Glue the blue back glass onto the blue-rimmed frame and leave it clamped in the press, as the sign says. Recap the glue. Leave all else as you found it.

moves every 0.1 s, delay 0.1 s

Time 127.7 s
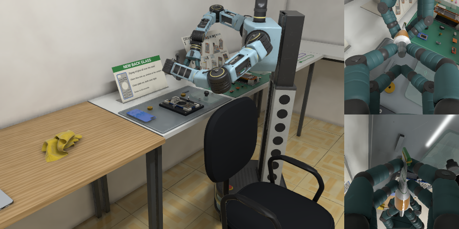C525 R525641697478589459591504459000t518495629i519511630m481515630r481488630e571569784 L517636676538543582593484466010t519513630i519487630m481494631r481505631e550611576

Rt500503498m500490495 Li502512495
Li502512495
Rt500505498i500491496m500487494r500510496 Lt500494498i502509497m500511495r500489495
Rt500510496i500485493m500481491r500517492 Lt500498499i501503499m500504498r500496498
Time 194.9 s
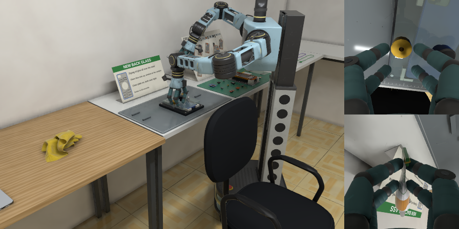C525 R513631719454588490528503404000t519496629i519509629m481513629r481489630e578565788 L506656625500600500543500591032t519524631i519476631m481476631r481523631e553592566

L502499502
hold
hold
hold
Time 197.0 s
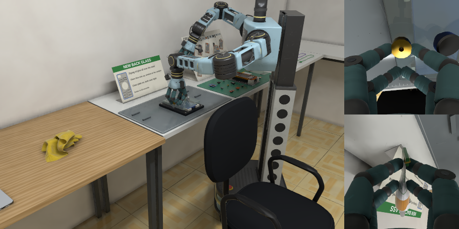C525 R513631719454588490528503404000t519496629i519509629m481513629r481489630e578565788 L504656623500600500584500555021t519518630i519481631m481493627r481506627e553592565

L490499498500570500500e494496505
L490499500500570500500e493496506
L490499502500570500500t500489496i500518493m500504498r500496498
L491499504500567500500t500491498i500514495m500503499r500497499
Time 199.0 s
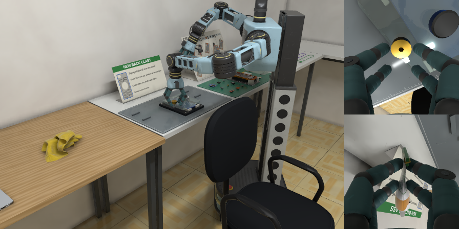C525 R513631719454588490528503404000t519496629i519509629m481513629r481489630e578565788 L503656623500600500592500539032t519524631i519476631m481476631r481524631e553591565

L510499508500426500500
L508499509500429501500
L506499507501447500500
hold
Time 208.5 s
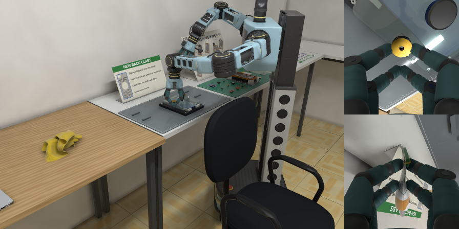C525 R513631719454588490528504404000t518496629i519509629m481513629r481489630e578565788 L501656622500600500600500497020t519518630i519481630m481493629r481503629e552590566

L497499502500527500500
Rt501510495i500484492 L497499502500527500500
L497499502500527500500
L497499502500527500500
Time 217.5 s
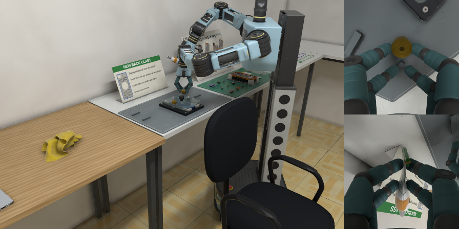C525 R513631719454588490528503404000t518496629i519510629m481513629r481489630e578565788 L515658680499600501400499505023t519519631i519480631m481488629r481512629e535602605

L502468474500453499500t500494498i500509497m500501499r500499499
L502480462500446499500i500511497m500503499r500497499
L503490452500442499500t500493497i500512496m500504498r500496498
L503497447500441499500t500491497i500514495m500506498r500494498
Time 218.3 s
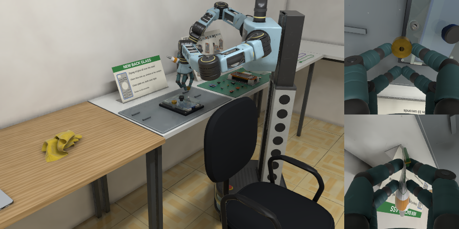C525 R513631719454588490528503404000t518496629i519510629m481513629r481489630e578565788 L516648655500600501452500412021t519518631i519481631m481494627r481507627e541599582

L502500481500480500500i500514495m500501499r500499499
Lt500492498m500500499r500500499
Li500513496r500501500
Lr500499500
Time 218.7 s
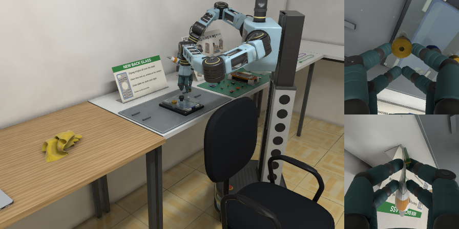C525 R513631719454588490528503404000t518496629i519510629m481513629r481489630e578565788 L516648650500600501468500405022t519519631i519481631m481493627r481507627e544599579

Li500514495m500501500
L501499499499500500500
hold
Li500513496m500501500r500500499
L501500500500500500500t500493498i500512496m500499500r500501500
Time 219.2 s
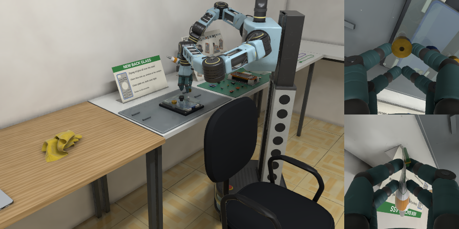C525 R513631719454588490528503404000t518496629i519510629m481513629r481489630e578565788 L516648650500600500469500405022t519519631i519481631m481493627r481507628e544599579

L500504500i500511496
L500509500
L500514500i501512496
L500516499t499492498i501513496m500501500r500499500
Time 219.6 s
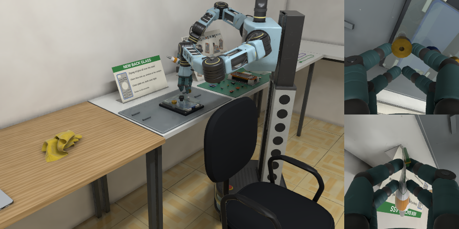C525 R513631719454588490528503404000t518496629i519510629m481513629r481489630e578565788 L516650650500600500469500405022t519519631i519481631m481492627r481508627e544600579

L501515499t499492497i501514495
L501513499
L501510500i501513496
L501508500
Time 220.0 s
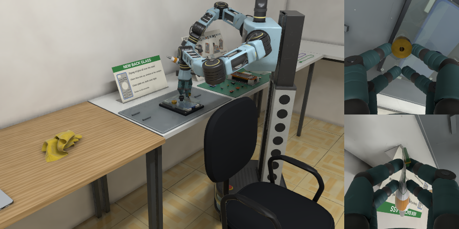C525 R513631719454588490528503404000t518496629i519510629m481513629r481489630e578565788 L516654650500600500468500405022t518519631i519481631m481492628r481508628e544602579

Rt501509496r500519491 L501506500
Li500514495
hold
hold
L501500501500506500500
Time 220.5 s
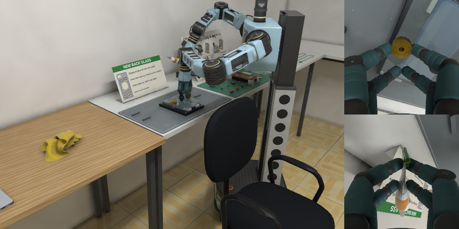C525 R513631719454588490528503404000t519496629i519510629m481513629r481489630e578565788 L516656650500600500469500405022t518518630i519481631m481492628r481508628e545602579

L502500502500514500500i500515495m500502499r500498499
L504500505500535500500
L506500507500555500500
L509500508500571500500
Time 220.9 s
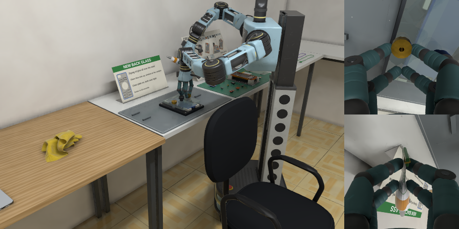C525 R513631719454588490528503404000t519496629i519510629m481513629r481489630e578565788 L516656651500600500451500413021t518518630i519481631m481493627r481507627e544602579

L511500507500578500500e496492502
L512500505500581500500t501492497m500502499e497491500
L513500502500582500500e498490498
L514500499500583500500
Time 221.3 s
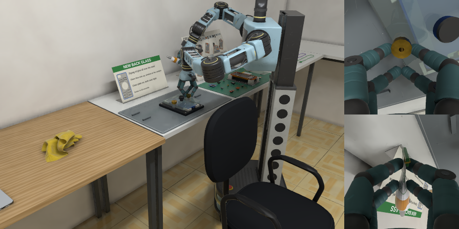C525 R513631719454588490528503404000t519496629i519510629m481513629r481489630e578565788 L520656653500600500403500474021t519518630i519481631m481493627r481507627e543600580

L513500496500583500500t500491498i500516494m500503499r500497499
L512500493500583500500i500517494
L510501491500583500500
L508500489501583500500t500492497i500516494m500502499r500498499
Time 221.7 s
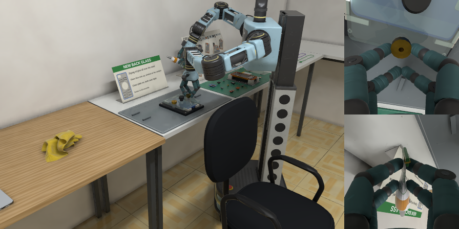C525 R513631720454588490528503404000t519496629i519510629m481513629r481489630e578565788 L524656653500600500418500557021t519518631i519481631m481493627r481507627e543598579

L506501487501583500500t500493498i500514495m500501500r500499500
L503500486500583500500t500495498i500513495m500499500r500501500
L500501486500583500500i500512496m500498501r500502501
L498500486500583500500e505489490
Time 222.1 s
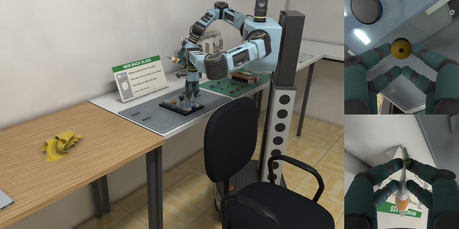C525 R513631719454588490528503404000t519496629i519510629m481513629r481489630e578565788 L526656649500600500491500600021t519518631i519481631m481493628r481508628e545596576

L495500487500583500500t500493499i500513496m500501500r500499500
L492500488500583500500t500492498i500515495m500503499r500497499
L491500491500579500500t500493498i500512496
L492500494500559500500t500498499i500504499m500500499r500500499
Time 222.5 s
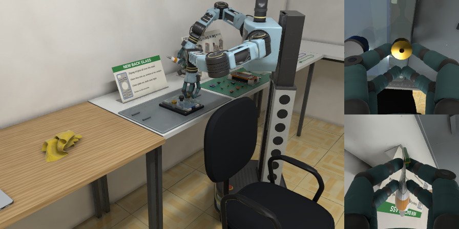C525 R513631719454588490528503404000t519496629i519510629m481513629r481489630e578565788 L524656645500600500577500564021t519519631i519481631m481493628r481507628e547592572

Lt500501499i500498500m500498500r500502500
L497500499500516500500t500503500i500496500m500495501r500505501
Lt500504500i500494500m500494501r500506501
Li500496500
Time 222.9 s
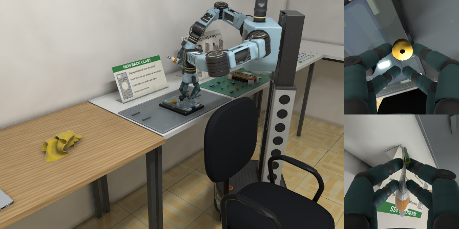C525 R513631719454588490528503404000t519496629i519510629m481513629r481489630e578565788 L522656644500600500593500538026t519521631i519479631m481490628r481510628e547592572

Lt500502500i500498500
Lm500492502r500508502
L502499500500496500500m500491502r500509502
L505499502500475500500m500492502r500508502
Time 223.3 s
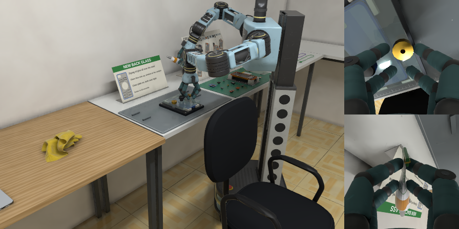C525 R513631719454588490528503404000t519496629i519510629m481513629r481489630e578565788 L522656644500600500593500537032t519524631i519476631m481482630r481518630e547592572

L508499504500451500500m500495501r500505501
L509500507500431500500m500497501r500503501
L509500510500421500500e496506507
L507500512500417500500m500498500e494504509
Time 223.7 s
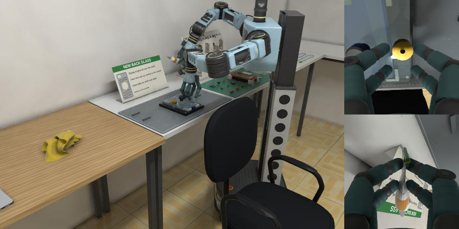C525 R513631719454588490528503404000t519496629i519510629m481513629r481489630e578565788 L524656645500600500565500576032t519524631i519476631m481477631r481523631e547593572

L504499513500415500500m500499500r500501500e493505511
L501499513500415500500
L499499513500415500500
L496500512500415500500
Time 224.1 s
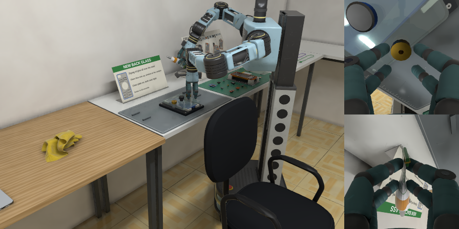C525 R513631719454588490528503404000t519496629i519510629m481513629r481489630e578565788 L525656649500600500483500599032t519524631i519476631m481476631r481524631e545595575

L493500511500415500500
L490500509500414500500
L489500506500414500500
L488499503500414500500
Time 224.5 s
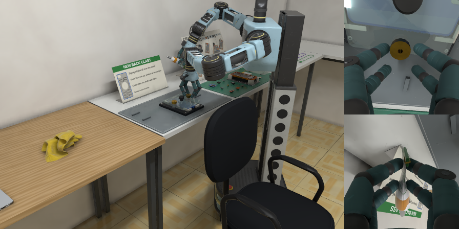C525 R513631719454588490528503404000t519496629i519510629m481513629r481489630e578565788 L523656653500600500413500549032t519524631i519476631m481476631r481524631e543598578

L488500500500415500500e499505505
L488499497500415500500
L489500494500415500500
L490500492500415500500
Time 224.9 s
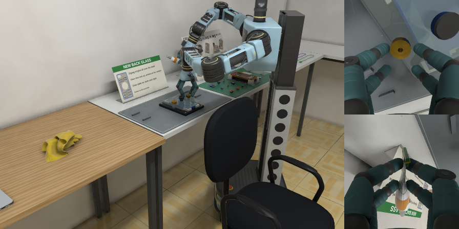C525 R513631719454588490528503404000t519496629i519510629m481513629r481489630e578565788 L519656653500600500407500462032t519524631i519476631m481476631r481524631e543600580

L492499490500419500500
L495500492500440500500
L498499494500464500500
hold
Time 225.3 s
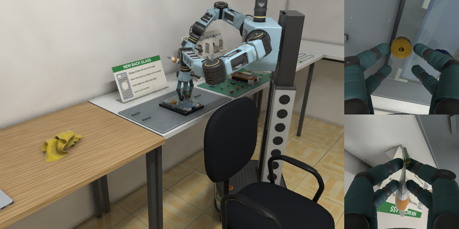C525 R513631719454588490528503404000t519496629i519510629m481513629r481489630e578565788 L516656650500600500464500407032t519524631i519476631m481476631r481524631e545602579

hold
Rt500510495r500519490 L501500500
hold
Lt500496500i500505500m500505500r500495500
hold
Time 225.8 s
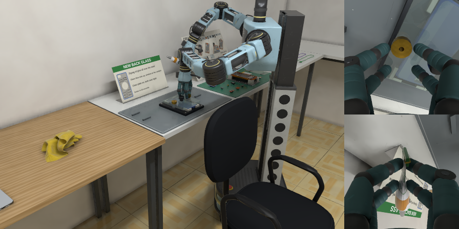C525 R513631719454588490528503404000t519496629i519510629m481513629r481489630e578565788 L516656650500600500469501405032t519524631i519476631m481476631r481524631e545602579

Lt500496500i500505500r500495500
Lt500496500i500504500m500504500r500496500
Lt500497499i500507498m500506498r500494498
Lt500488495i500521491m500519492r500481492
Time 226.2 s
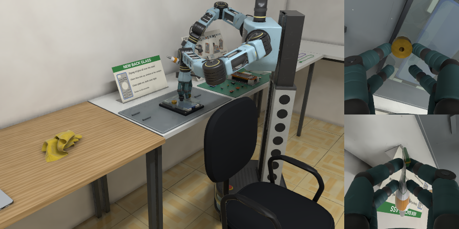C525 R513631719454588490528503404000t519496629i519510629m481513629r481489630e578565788 L516656650500600500469501405024t519520631i519480631m481481631r481518631e545602579

Lt500480491i500532484m500529485r500471485
L502499500499505500500t500482492i500529485m500522488r500478488
L502499502499514500500t500482493i500528486m500514493r500486493
L504499505499535500500t500484494i500526488m500511494r500488494
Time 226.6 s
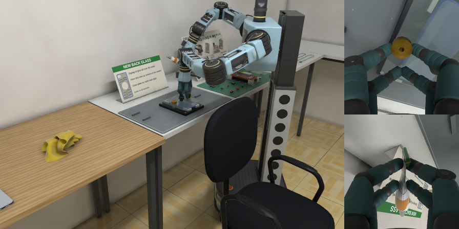C525 R513631719454588490528503404000t519496629i519510629m481513629r481489630e578565788 L516657650500600500468500405020t519518630i519482631m481495626r481505626e545602579

L507499507500555500500t500485495i500524489m500510495r500490495
L509499508500571500500t500486495i500523490m500509496r500491496
L511499507500578500500t500487496i500522491m500508497r500492497
L513499505500581500500t500488496i500521492m500507497r500493497e496491501
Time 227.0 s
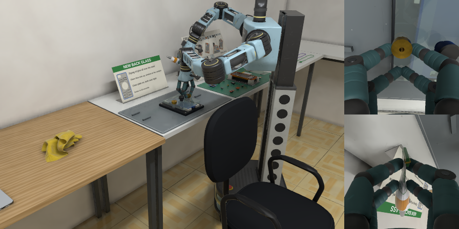C525 R513631719454588490528503404000t519496629i519510629m481513629r481489630e578565788 L517657652500600500429500429020t519518630i519482631m481494626r481506627e544601580

L514499502500582500500t500489496i500520492m500506497r500494497
L514499499500583500500t500490497i500518493m500504498r500496498
L513499496500583500500t500491498i500517494m500503499r500497499
L512499493500583500500i500516494m500502499r500498499
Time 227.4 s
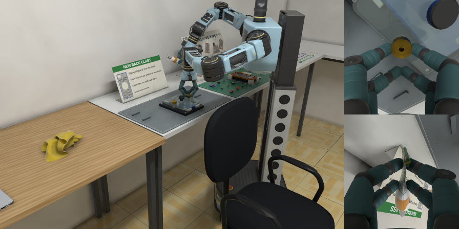C525 R513631719454588490528503404000t519496629i519510629m481513629r481489630e578565788 L521657654500600500400500506020t519518630i519481631m481494627r481506627e543599580

L511499491500583500500t500492497i500515494
L508500489500583500500t500494498i500514495m500501500r500500499
L506500487500583500500t500495498i500512496m500498500r500502500
L503499486500583500500t500496499i500511497m500498501r500502501e505488489
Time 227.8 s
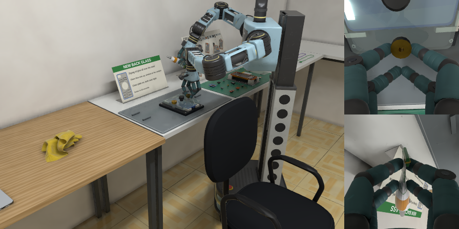C525 R513631719454588490528503404000t519496629i519510629m481513629r481489630e578565788 L525656651500600500449500586021t519518631i519481631m481493627r481507627e544597577

L500499486500583500500
L497500486500583500500t500493498i500514495m500501500r500498500
L494500487500583500500m500502499r500497499
L492500489500583500500r500498499
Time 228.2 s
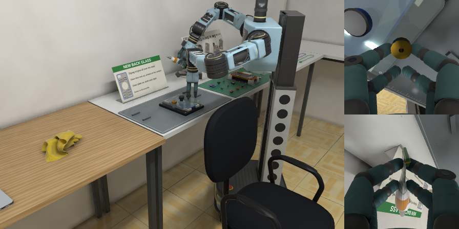C525 R513631719454588490528503404000t519496629i519510629m481513629r481489630e578565788 L525657647500600500533500594021t519518631i519481631m481492628r481508628e546593573

L490499491500579500500t500495499i500510497m500501500
L492499494500559500500t500498499i500503499m500500501r500501500
L495499497500536500500t500501500i500499500m500498500r500502500
Lt500503500i500496500m500496500r500504501
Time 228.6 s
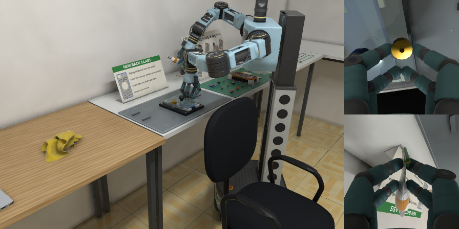C525 R513631719454588490528504404000t519496629i519510629m481513629r481489630e578565788 L523656644500600500587500550022t519519631i519481631m481492628r481507628e547592572

Lt500504500i500495500m500494500r500506501
Lt500505500i500494500m500489502r500511502
Lt500503500i500497500m500489502r500511502
Lt500501500i500499500m500491502r500510502
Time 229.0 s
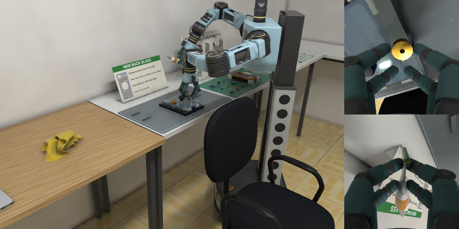C525 R513631719454588490528503404000t519496629i519510629m481513629r481489630e578565788 L522656644500600500593500537031t519524631i519476631m481486628r481513629e547592572

L501499500500495500500t500499500m500494502
L504499502500475500500i500501500
L507499505500451501500m500498501r500502501
L509500508500431501500e497503504
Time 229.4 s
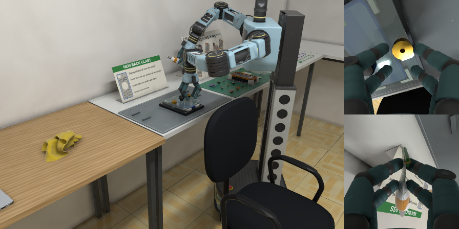C525 R513631719454588490528503404000t519496629i519510629m481513629r481489630e578565788 L523656644500600500591500542033t519524631i519475631m481477631r481523630e547592572

L509500510500421501500m500499500
L507500512500417500500
L505500513500415500500
L502499513501415500500
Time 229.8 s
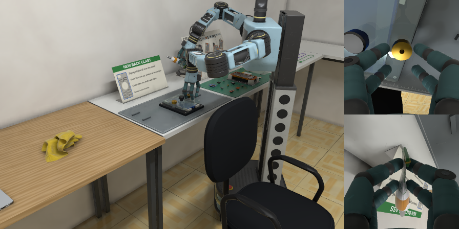C525 R513631719454588490528503404000t519496629i519510629m481513629r481489630e578565788 L525656647500600500538500593032t519524631i519476631m481476631r481524631e546593574

L499499513500415500500
L496499512500415501500
L493500511500415500500
L490500509500415501500e495506510
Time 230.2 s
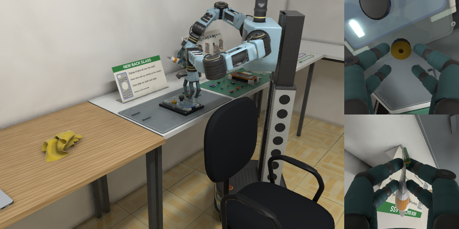C525 R513631719454588490528503404000t519496629i519510629m481513629r481489630e578565788 L524656651500600500442500582032t519524631i519476631m481476631r481524631e544597578

L489500506500415500500
L488499503500415501500
L488500500500414500500
L488500497500414501500
